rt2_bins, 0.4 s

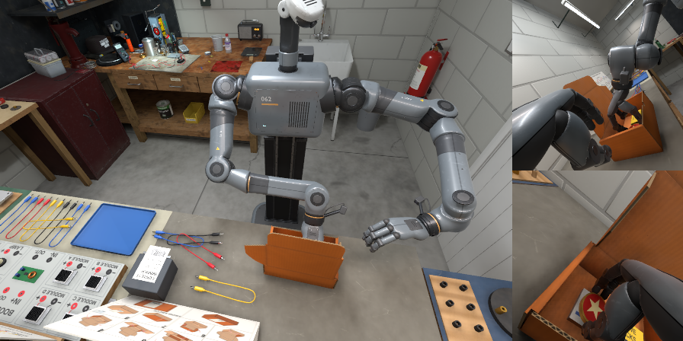R 505 127 35, 0 1 -100, 100 -9 0, 46, tips 16 13 123, 26 75 125, 6 75 125, -14 43 56. L 488 293 146, 17 -57 -81, -25 76 -59, 35, tips 17 -21 123, 26 -72 124, 6 -73 124, -15 -73 121. Base. Camera 907 23 831, -70 -13 -70, -14 99 -4

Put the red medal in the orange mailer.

0 128 128 128 128 128 128 115 128 125 128 128 133 128 128 133 128 128 128 128 128 128 128 128 128 128 162 128 128 128 128 128 128 128 128 128 128 128 128 128 128 128
